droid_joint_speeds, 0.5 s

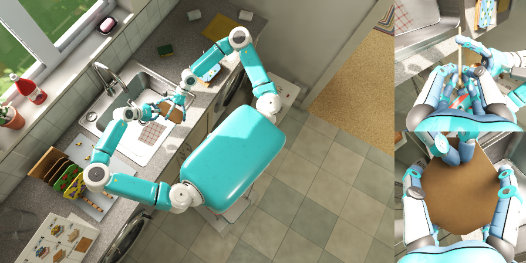R joints 100 49 -103 110 133 -21 114, 410 -2 195, -1 73 -69, 41 -63 -67, 126, tips 0 -82 118, 82 0 118, 0 81 118, -81 0 118. L joints 95 56 -88 102 -45 45 -1, 437 47 252, -9 -68 -72, 70 -56 44, 4, tips 0 8 123, 10 0 123, 0 -10 122, -8 0 123. Torso joints 560. Base. Camera -115 295 1438, 26 -24 -93, -72 -69 -3

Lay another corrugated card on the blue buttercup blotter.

[0.00, 0.00, 0.00, 0.00, 0.00, 0.00, 0.00, 0.00, 0.000, 0.016, 0.007, -0.025, 0.000, 0.011, 0.000, -0.018, 0.007, 0.015, 0.000, 0.006, 0.00, 0.00, 0.00, 0.00, 0.00, 0.00, 0.00, 0.91, -0.002, 0.041, 0.020, 0.056, -0.004, 0.034, -0.004, -0.052, 0.030, -0.052, -0.004, 0.030, 0.000, 0.000, 0.000, 0.000]
